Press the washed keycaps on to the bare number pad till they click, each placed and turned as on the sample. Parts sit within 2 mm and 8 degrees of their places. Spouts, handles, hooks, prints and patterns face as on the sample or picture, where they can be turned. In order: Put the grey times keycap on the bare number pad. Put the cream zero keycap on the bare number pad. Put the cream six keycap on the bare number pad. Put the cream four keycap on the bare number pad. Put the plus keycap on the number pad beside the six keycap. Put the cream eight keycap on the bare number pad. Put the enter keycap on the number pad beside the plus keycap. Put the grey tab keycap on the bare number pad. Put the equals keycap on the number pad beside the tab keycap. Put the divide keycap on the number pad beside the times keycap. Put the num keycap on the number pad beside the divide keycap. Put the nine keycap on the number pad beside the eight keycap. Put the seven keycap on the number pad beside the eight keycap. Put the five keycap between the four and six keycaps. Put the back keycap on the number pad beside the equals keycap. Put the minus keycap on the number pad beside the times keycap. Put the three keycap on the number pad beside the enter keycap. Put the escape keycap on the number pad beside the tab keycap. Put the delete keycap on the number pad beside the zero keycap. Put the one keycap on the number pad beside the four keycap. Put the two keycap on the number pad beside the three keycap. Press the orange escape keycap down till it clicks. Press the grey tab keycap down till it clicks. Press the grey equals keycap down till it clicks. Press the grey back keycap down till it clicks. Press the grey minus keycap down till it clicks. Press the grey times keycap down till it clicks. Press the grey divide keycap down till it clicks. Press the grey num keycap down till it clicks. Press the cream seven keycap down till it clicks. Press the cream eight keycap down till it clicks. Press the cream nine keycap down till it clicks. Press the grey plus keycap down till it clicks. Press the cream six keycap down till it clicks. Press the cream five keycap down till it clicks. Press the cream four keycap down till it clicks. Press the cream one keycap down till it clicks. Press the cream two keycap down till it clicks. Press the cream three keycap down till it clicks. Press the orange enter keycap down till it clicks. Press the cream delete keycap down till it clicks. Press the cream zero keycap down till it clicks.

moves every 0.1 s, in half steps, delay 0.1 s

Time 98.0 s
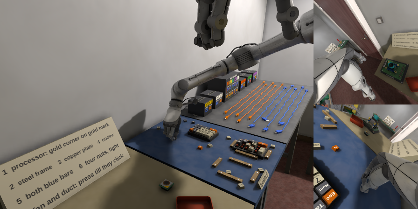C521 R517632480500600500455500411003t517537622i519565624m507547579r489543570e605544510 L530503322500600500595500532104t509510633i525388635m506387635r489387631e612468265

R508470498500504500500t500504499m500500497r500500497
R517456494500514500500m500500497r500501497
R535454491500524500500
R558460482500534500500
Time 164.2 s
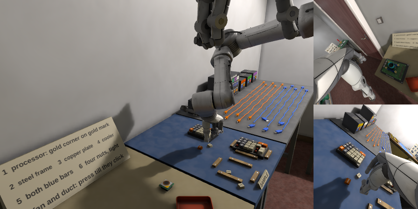C521 R552620457501600500562500578011t517532623i518570624m507547580r490544571e579527498 L530503322500600500595500532104t509510633i525388635m506387635r489387631e612468265

R460500504
R482500502
hold
hold
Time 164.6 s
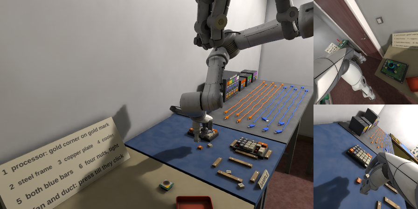C521 R544620458500600500561500579011t517532623i518570624m507547580r490544571e576527494 L530503322500600500595500532104t509510633i525388635m506387635r489387631e612468265

hold
R504520499
R504540499500498500500
R506546499
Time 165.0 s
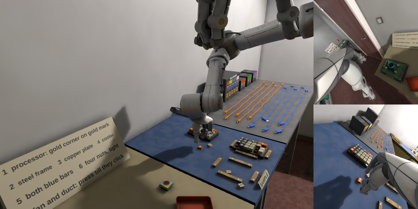C521 R544623458500600500561500579011t517532623i518570624m507547580r490544571e576528494 L531503322500600500595500532104t509510633i525388635m506387635r489387631e612468265

R504538499
R504528499500500502500
R504516499
R502504500
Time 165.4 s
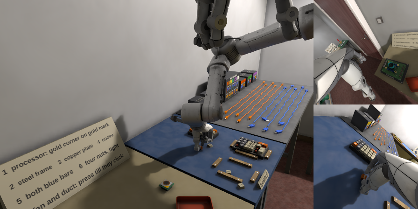C521 R544631458500600500561500580011t517532623i518570624m507547580r490544571e577533491 L530503322500600500595500532104t509510633i525388635m506387635r489387631e612468265

R502500500
hold
Rt500503500i500498500
Rt501506500i500495500
Ri501494500
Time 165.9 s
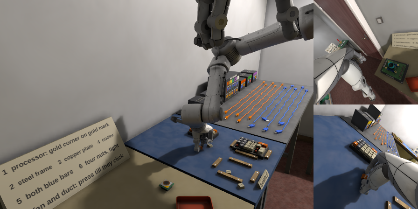C521 R544632458500600500561500580009t517533623i518569624m507547580r490544571e577534491 L530503322500600500595500532104t509510633i525388635m506387635r489387631e612468265

Rt501506500i501494500
Rt500502499i500498499
Rt500505498i500496498m500500499r500500498
R502496498m500500497r500500497
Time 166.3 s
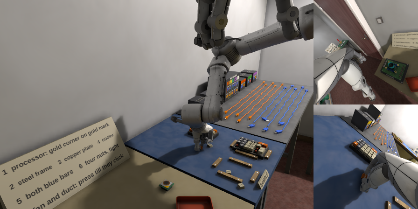C521 R544632458500600500561500580004t517537623i518565624m507547580r490544571e577534491 L530503322500600500595500532104t509510633i525388635m506387635r489387631e612468265

R502488498m500500496r500500497
R504476499r500500497
R512464500500508500500m500500497r500500497
R524456497500518500500
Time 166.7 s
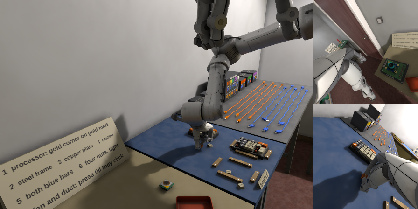C521 R544629458500600500561500579003t517537623i518565624m507547576r490544567e577533492 L530503322500600500595500532104t509510633i525388635m506387635r489387631e612468265

R542458495500530500500m500500498r500501498
R562464495500538500500
R578476494500542500500
R590486491500542498500
